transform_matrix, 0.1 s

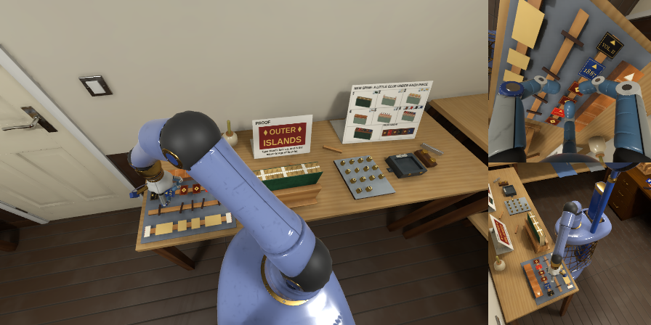R 411 373 902, 5 0 -100, 100 0 5, 32, tips 0 -24 132, 20 12 132, -21 12 132. Base. Head -10 54. Camera 12 138 1596, 58 -10 -81, -18 -98 0
matrix: 0.003 0.999 0.048 0.411 1.000 -0.003 0.005 0.373 0.005 0.048 -0.999 0.902; gripper: 0.032; thumb: 0.000 -0.024 0.132; index: 0.020 0.012 0.132; middle: -0.021 0.012 0.132
base: 0.000 0.000 0.000
head: -0.176 0.941

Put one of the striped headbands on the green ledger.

matrix: 0.003 1.000 0.029 0.368 1.000 -0.003 -0.001 0.410 -0.001 0.029 -1.000 0.889; index: 0.020 0.012 0.133; middle: -0.020 0.012 0.133
